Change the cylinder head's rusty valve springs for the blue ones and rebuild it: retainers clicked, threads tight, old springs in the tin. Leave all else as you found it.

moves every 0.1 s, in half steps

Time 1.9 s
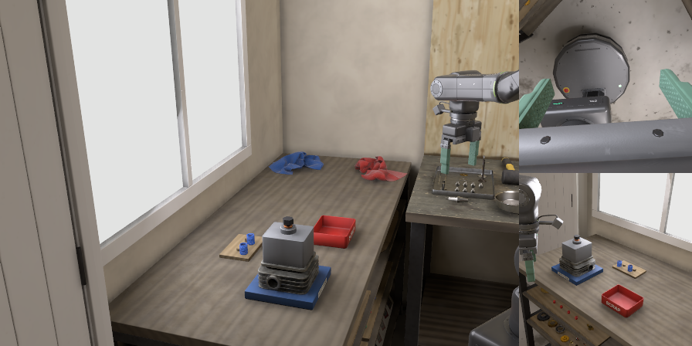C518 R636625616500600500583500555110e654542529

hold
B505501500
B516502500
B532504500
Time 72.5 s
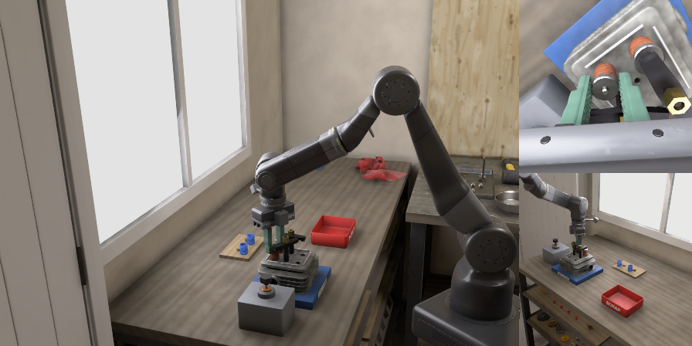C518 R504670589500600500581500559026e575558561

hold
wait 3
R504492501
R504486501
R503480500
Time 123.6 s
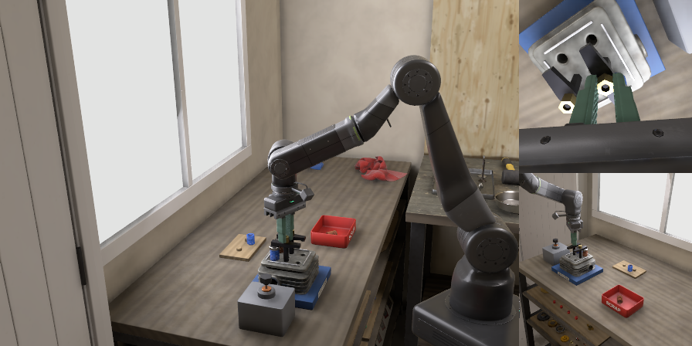C518 R512661586500600500426500433015e585552559

R503500500500606500500
R503500500500606500500
R503500500500606500500
R503500500500606500500
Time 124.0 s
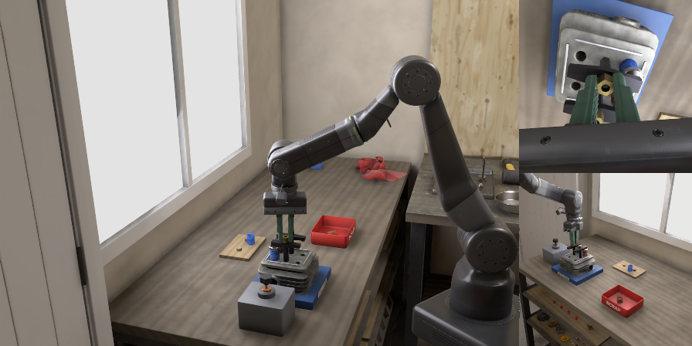C518 R512661586500600500401500515015e585552559

R503500500500606500500
R503500500500606500500
R503500500500606500500
R503500500500606500500
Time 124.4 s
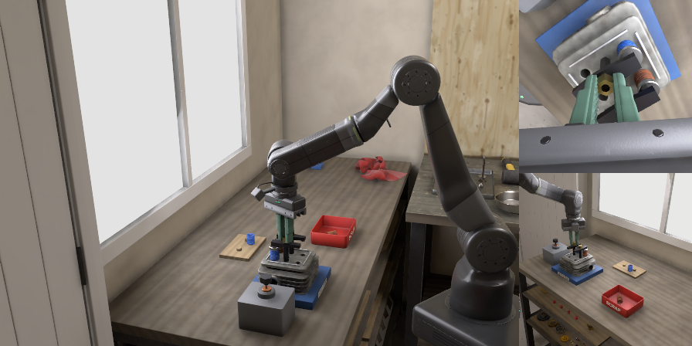C518 R512661586500600500442500581015e585552559

R503500500500606500500
R503500500500606500500
R503500500500606500500
R503500500500606500500
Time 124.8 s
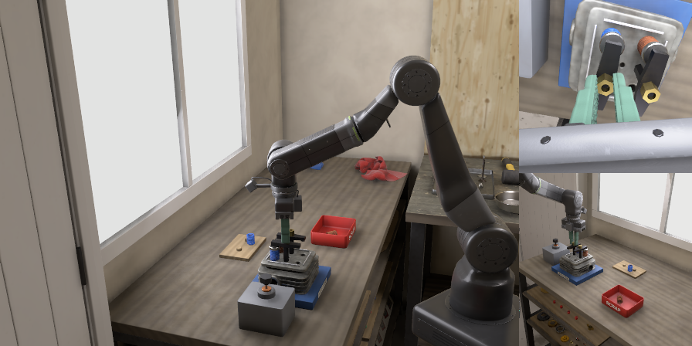C518 R512661586500600500517500599015e585552559

R503500500500606500500
R503500500500606500500
R503500500500606500500
R503500500500606500500
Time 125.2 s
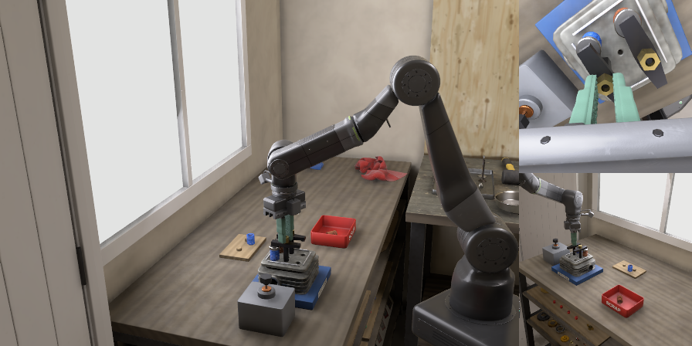C518 R512661586500600500576500565015e585552559

R503500500500608500500
R503500500500608500500
R503500500500606500500
R503500500500606500500
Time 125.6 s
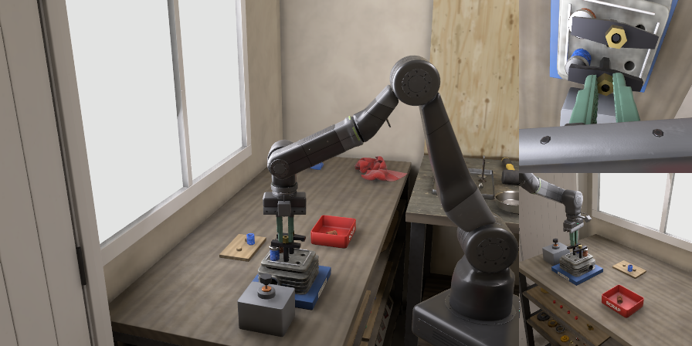C518 R512661586500600500598500481015e585552559

R503500500500606500500
R503500500500606500500
R503500500500606500500
R503500500500606500500
